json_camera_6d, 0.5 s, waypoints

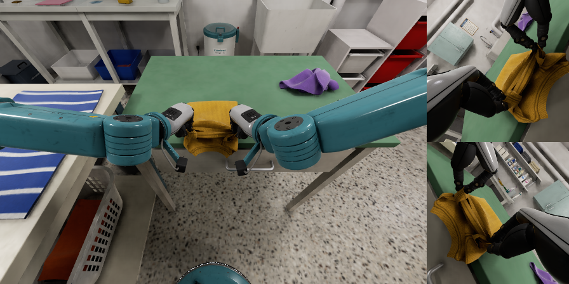R 69 -31 469, -1 28 96, -41 -88 25, 0, tips 16 36 125, 21 50 125, 9 52 128. L -79 -36 473, 0 28 96, -40 88 -26, 0, tips 16 -37 125, 22 -50 126, 8 -49 126. Base. Head 0 52. Camera 1220, 0 -62 -78
{"right": {"position": [0.069, -0.031, 0.469], "rotation": [-0.912, 0.393, -0.121, -0.411, -0.875, 0.255], "gripper": 0.000, "thumb": [0.016, 0.036, 0.125], "index": [0.021, 0.050, 0.125], "middle": [0.009, 0.052, 0.128]}, "left": {"position": [-0.079, -0.036, 0.473], "rotation": [0.915, 0.389, -0.111, -0.404, 0.878, -0.256], "gripper": 0.000, "thumb": [0.016, -0.037, 0.125], "index": [0.022, -0.050, 0.126], "middle": [0.008, -0.049, 0.126]}, "base": [0.000, 0.000, 0.000], "head": [0.000, 0.902]}

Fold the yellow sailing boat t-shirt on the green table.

{"right": {"position": [0.069, -0.019, 0.473], "rotation": [-0.910, 0.398, -0.114, -0.414, -0.873, 0.256], "gripper": 0.000, "thumb": [0.018, 0.070, 0.110], "index": [0.019, 0.029, 0.116], "middle": [0.005, 0.037, 0.120]}, "left": {"position": [-0.078, -0.025, 0.477], "rotation": [0.915, 0.389, -0.109, -0.405, 0.879, -0.254], "gripper": 0.000, "thumb": [0.019, -0.067, 0.111], "index": [0.018, -0.028, 0.115], "middle": [0.005, -0.039, 0.120]}, "base": [0.000, 0.000, 0.000], "head": [0.001, 0.902]}
